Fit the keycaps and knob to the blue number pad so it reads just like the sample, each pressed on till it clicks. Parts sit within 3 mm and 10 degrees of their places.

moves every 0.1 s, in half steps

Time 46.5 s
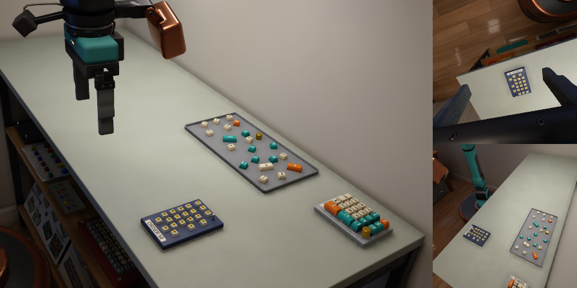C530 R459589417500600500452500588110

R498498501
R509502504500504500500
R526512510500510500500
R555524521500520500500
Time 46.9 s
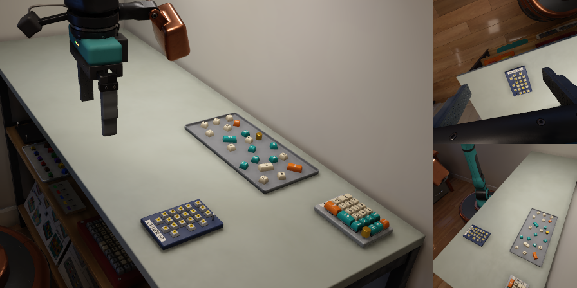C530 R461590418500600500454500589110

R583538532500528500500
R611550542500538498500
R635560548500546498500
R648566553500550498500
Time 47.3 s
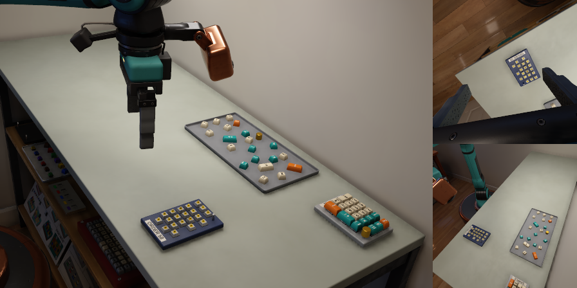C530 R479598424500600500474500596110

R655570557500552500500
R655570559500552500500
R657570559500554498500
R657570557500554498500
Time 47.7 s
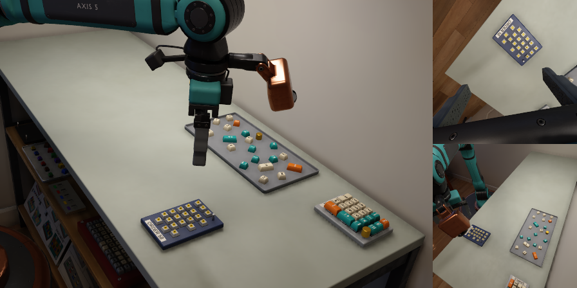C530 R504609433499600500502500600110

R657570557500554498500
R657572557500552498500
R657572557500552498500
R657570557500552498500
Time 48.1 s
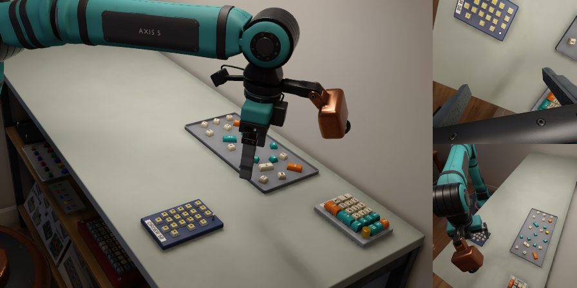C530 R529621442500600500531500595110

R655570557500554498500
R655570557500554500500
R655572557500554500500
R650568553500550500500
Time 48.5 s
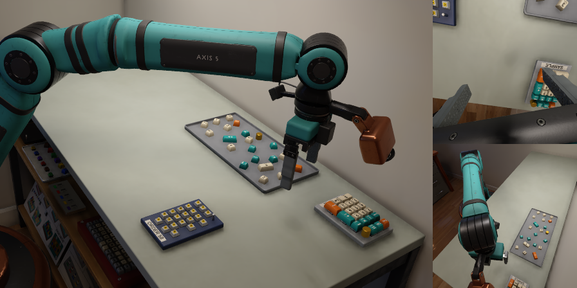C530 R554632451499600500557500582110

R640564551500546498500
R619554544499540498500
R596542537500534498500
R570530527500526500500
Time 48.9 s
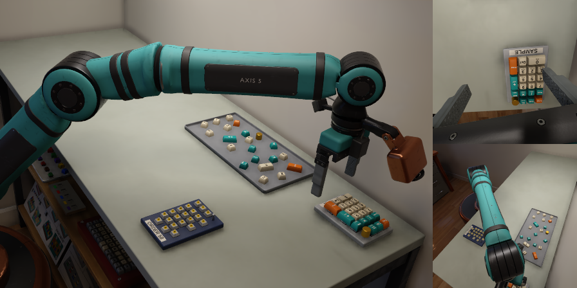C530 R573641458500600500574500567110

R549520520500518500500
R528512513
R513504507
hold
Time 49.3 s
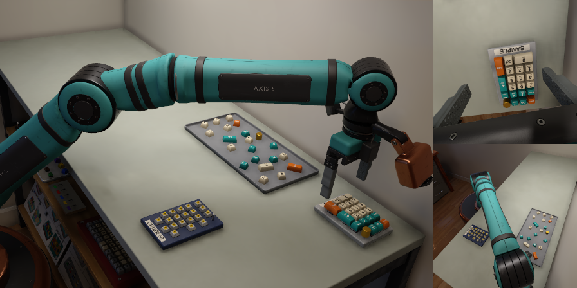C530 R578644460500600500578500563110

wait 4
R496494501
hold
hold
R496494501
hold
hold
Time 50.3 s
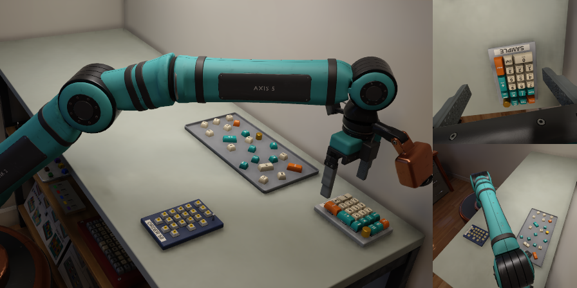C530 R578643460500600500578500563110

R480488514500492500500
R463480528500484500500
R435466551500470500500
R414456568500458500500
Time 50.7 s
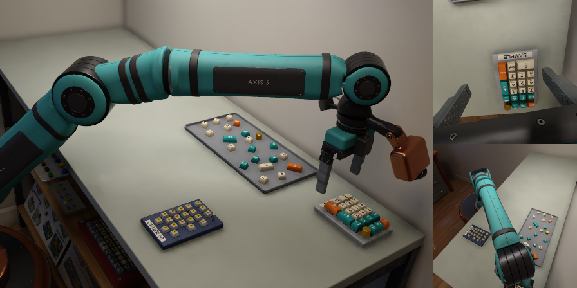C530 R574642463500600500573500568110

R394446586500446498500
R378440601500438498500
R368436607500434498500
R365434610500434500500
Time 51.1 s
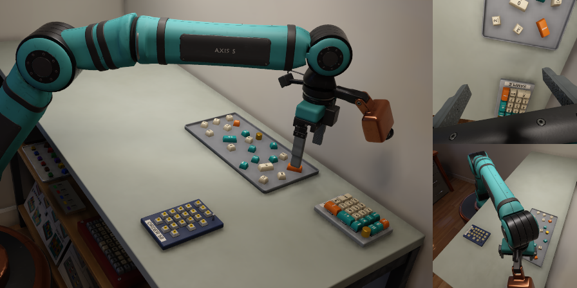C530 R556633477500600500549500587110

R365434610500432500500
R365434612500432500500
R363434612500432500500
R365434610502434500500
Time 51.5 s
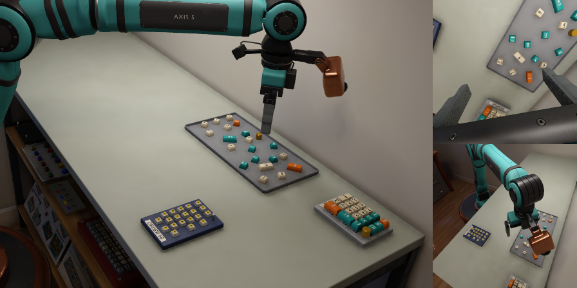C530 R535623494501600499514500599110

R374438602502438500500
R386444593502444500500
R404452578500452500500
R421462564500462502500
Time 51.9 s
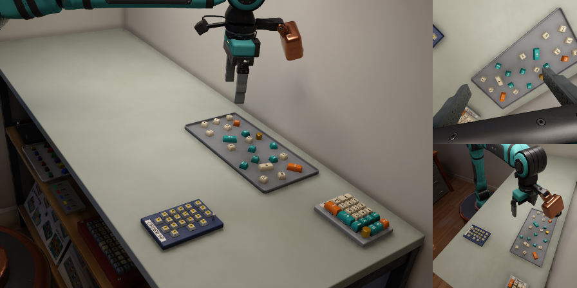C530 R517615509501600500481500598110

R442472546500472502500
R462480532501482502500
R477486517502490500500
R488492509
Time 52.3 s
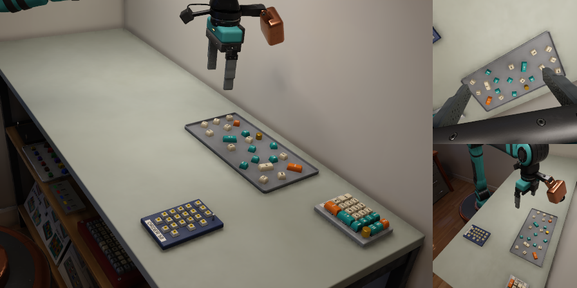C530 R510611515500600500468500595110

hold
hold
hold
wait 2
R498496500500512500460
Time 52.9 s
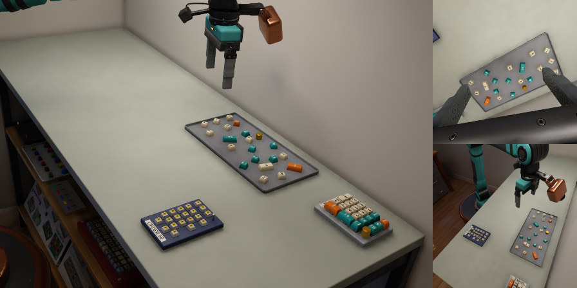C530 R509611516500600500468500595110

R500496498498526500460
R505496495498546500460
R508498494498564500460
R511498490500580500460
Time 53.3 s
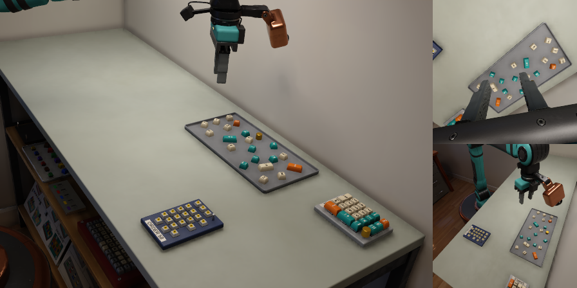C530 R510611515500600500492500600034

R512498491500592498470
R513500489500600498500
R513508489500602500500
R513532489500596500500
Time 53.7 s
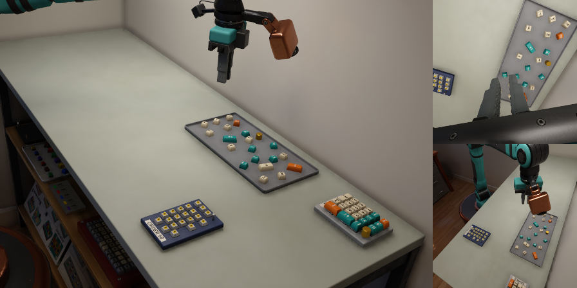C530 R512611514500600500538500592015

R512564491500588500500
R510608492498572500500
R506650493498558500500
R503702495498542500500
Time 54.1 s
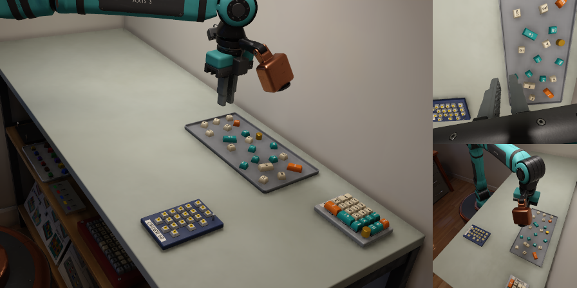C530 R515629512500600500576500565015

R501728496500528500500
R498682500500516500500
R496606499
R496536501
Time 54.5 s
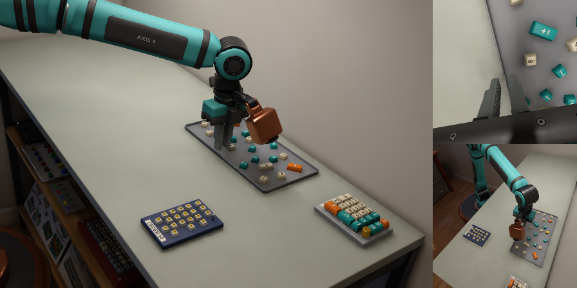C530 R515656511499600500582501558015

hold
hold
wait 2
R498506501
R498514501
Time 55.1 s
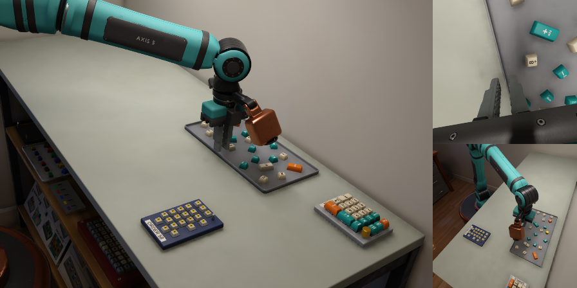C530 R515657512500600500582500558015

R498522500
R498524500
R498520500
R498514501
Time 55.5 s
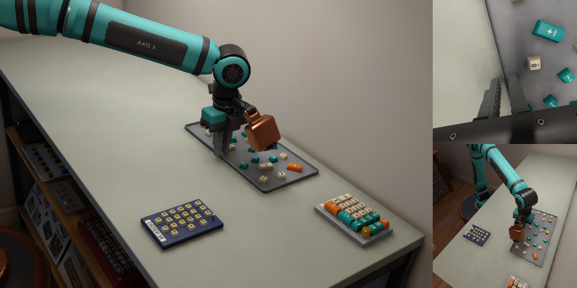C530 R515661511500600500582500558015

R498508501
hold
hold
hold
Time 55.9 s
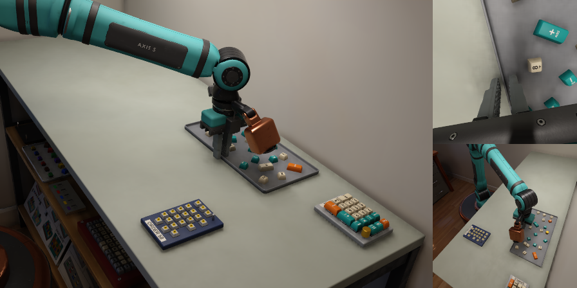C530 R515662512500600500582500558015

R498496500500500500485
hold
hold
hold
R494496499
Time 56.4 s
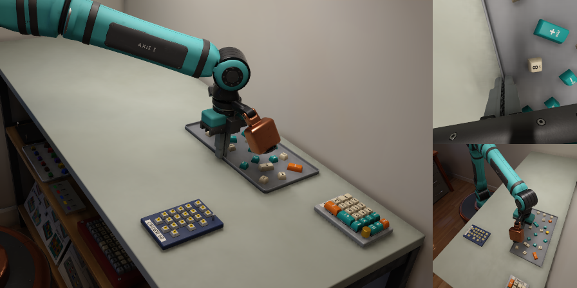C530 R515662511500600500582500558003

R489498495
R481498492
R475498486
R469498483
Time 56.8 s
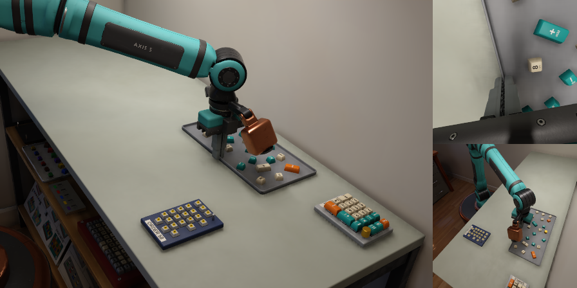C530 R513662510500600500582500558003

R466498480
R466498480
R469498483
R476498486
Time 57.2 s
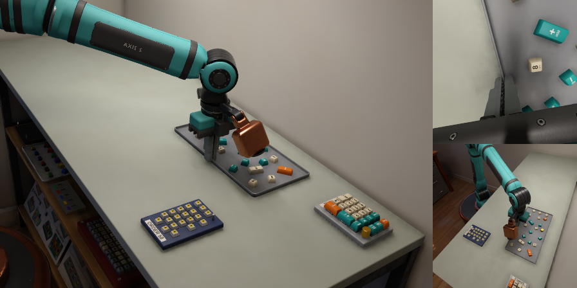C530 R508662507500600500582500558003

R482498490
hold
hold
hold
hold
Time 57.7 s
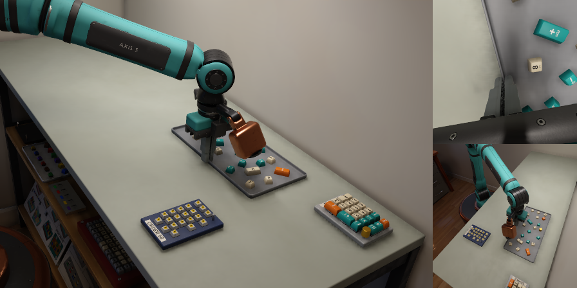C530 R507662506500600500582500558003

R496496499500500500512
hold
hold
R498496501
R498490501
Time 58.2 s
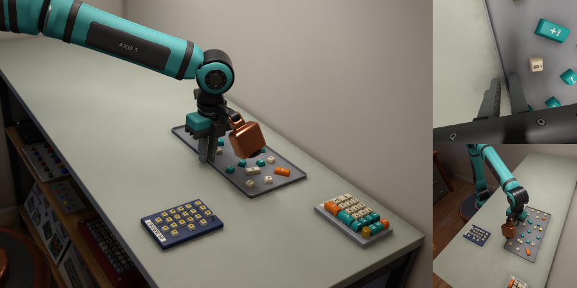C530 R506662506500600500582500558015

R498478501
R498468501
R498466501
R498472501
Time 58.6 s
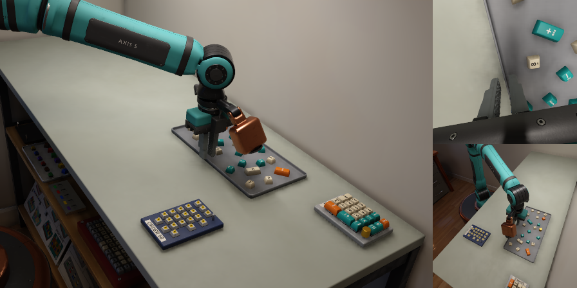C530 R506659506500600500582500558015

hold
hold
hold
hold
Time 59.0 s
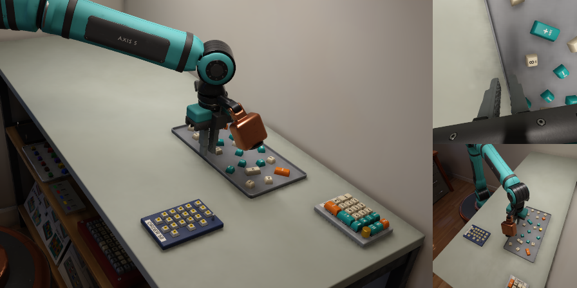C530 R506657506500600500582500558015

R498482500
R502468500500496498500
R530468497500474498500
R561478494500448500500
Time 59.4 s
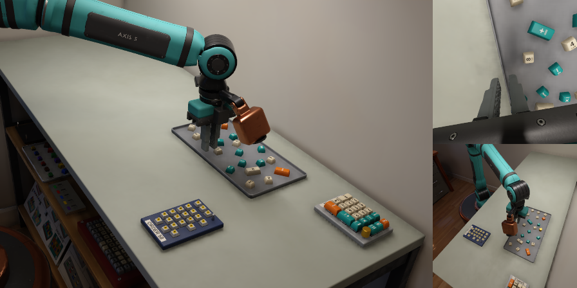C530 R508653505500600500578500563015

R594494491500426500500
R607504490500414500511
R594514491500424500500
R569522494500442500500
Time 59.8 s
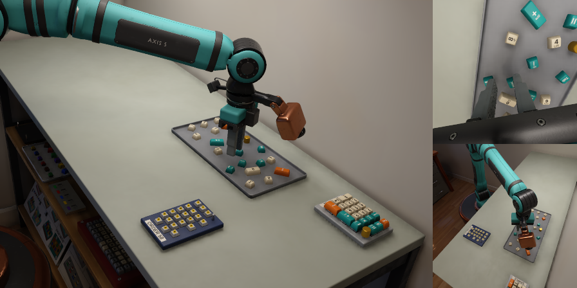C530 R524654504499600500545500589026

R540520495500466498500
hold
R504502499500494498500
hold
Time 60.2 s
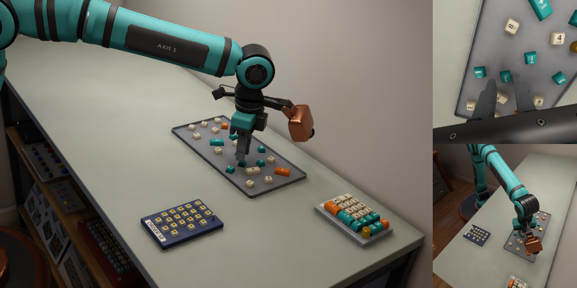C530 R528657504500600500535500594026

hold
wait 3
R498508501
R500518500
R500526500
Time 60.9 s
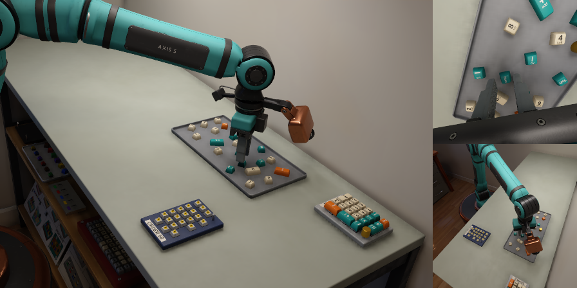C530 R528658504500600500535500594026

R500528500
R498520501
R498512501
R498504501
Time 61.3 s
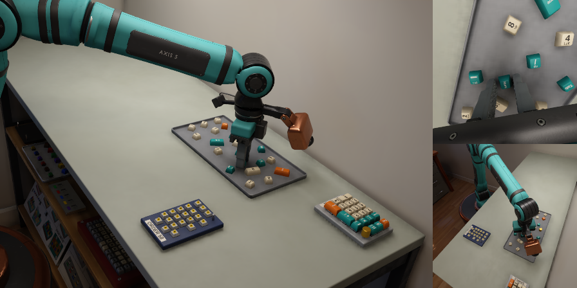C530 R528662504500600500535500594026

R498500500500500500474
hold
hold
hold
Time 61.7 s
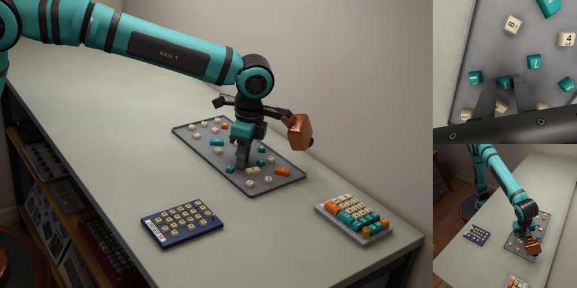C530 R528662504500600500535500594026

hold
hold
R498496501
R498482501
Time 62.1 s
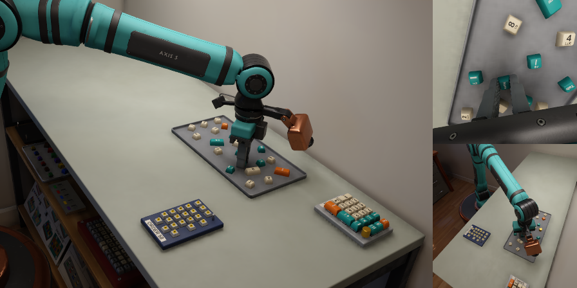C530 R528662504500600500535500594017

R496466499
R487446485498506500500
R475436467500512500500
R458438441500522500500
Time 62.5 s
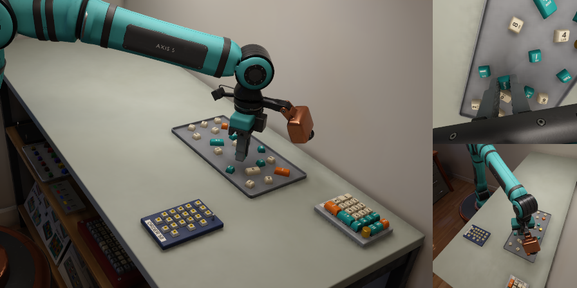C530 R526655501500600500538500592017

R443444417500530500500
R428458395498538500500
R418472378498544500500
R412484368498548500500
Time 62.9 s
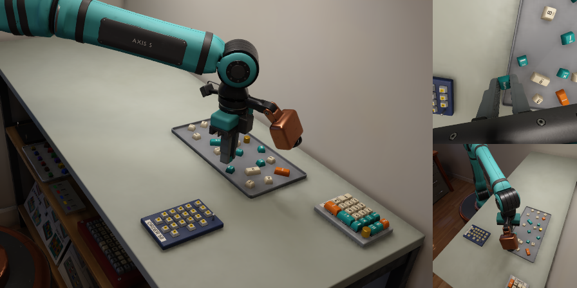C530 R518649487500600500554500584017

R410492366500548500500
R416498374500546500500
R422502385500542500500
R436506405498536500500
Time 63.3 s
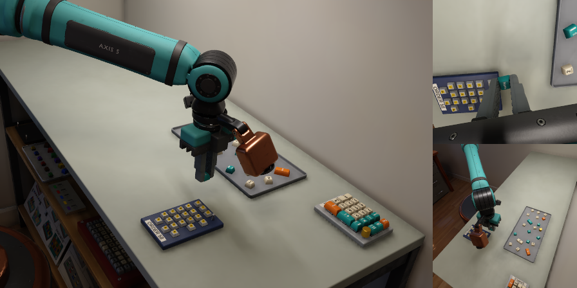C530 R504649465500600501575499566017

R448508422498528500500
R462514444498520501500
R472514463498512501500
R482512479
